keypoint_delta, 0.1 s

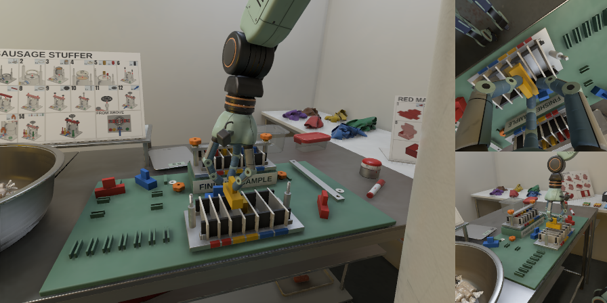R 5 230 446, -12 99 -3, -70 -7 72, 30, tips 0 -25 146, 15 9 144, -22 13 146. Base. Camera 1225, 1 35 94, 100 -2 0

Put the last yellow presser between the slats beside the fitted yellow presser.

R497508498488500510508501488t500505498i500500500m504494498 B500500500
